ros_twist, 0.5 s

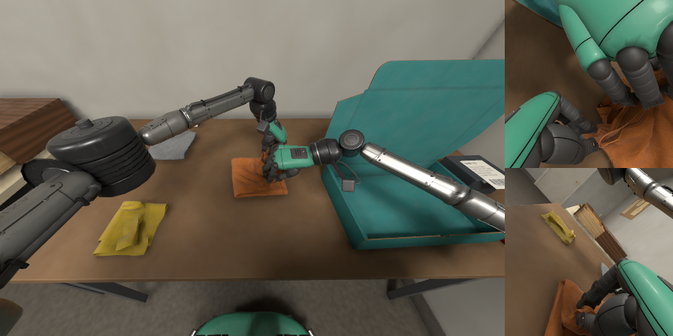R 489 -54 76, 16 42 -89, -6 91 41, 2, tips 15 33 124, 22 48 125, 7 51 128, -13 47 122, -28 49 110. L 614 -49 73, 16 34 -93, -6 94 33, 0, tips 16 -41 125, 22 -54 127, 5 -50 125, -13 -47 122, -28 -49 109. Base. Head 0 35. Camera 164 0 451, 70 0 -71, 0 -100 0

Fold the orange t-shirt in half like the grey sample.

right_twist: {linear: {x: 0.001, y: -0.023, z: -0.035}, angular: {x: 0.07, y: -0.02, z: 0.02}}
right_gripper: {position: 0.000}
right_thumb: {thumb_x: 0.000, thumb_y: 0.000, thumb_z: 0.000}
right_index: {index_x: 0.000, index_y: 0.000, index_z: 0.000}
right_middle: {middle_x: 0.000, middle_y: 0.000, middle_z: 0.000}
right_ring: {ring_x: 0.000, ring_y: 0.000, ring_z: 0.000}
right_little: {little_x: 0.000, little_y: 0.000, little_z: 0.000}
left_twist: {linear: {x: 0.002, y: -0.023, z: -0.034}, angular: {x: 0.06, y: -0.02, z: 0.01}}
left_gripper: {position: 0.000}
left_thumb: {thumb_x: 0.000, thumb_y: 0.000, thumb_z: 0.000}
left_index: {index_x: 0.000, index_y: 0.000, index_z: 0.000}
left_middle: {middle_x: 0.000, middle_y: 0.000, middle_z: 0.000}
left_ring: {ring_x: 0.000, ring_y: 0.000, ring_z: 0.000}
left_little: {little_x: 0.000, little_y: 0.000, little_z: 0.000}
cmd_vel: {linear: {x: 0.000, y: 0.000}, angular: {z: 0.000}}
head: {pan: 0.00, tilt: 0.00}
